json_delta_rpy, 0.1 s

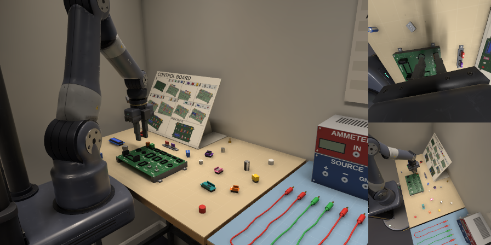R 385 177 922, 0 0 -100, 99 14 0, 27. Base. Camera -193 -690 1315, 65 69 -32, 72 -69 -4

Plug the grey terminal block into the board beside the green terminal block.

{"arm": {"position": {"x": -10.4, "y": 20.0, "z": -3.5}, "rotation": {"roll": 0.4, "pitch": -0.1, "yaw": 5.3}}}
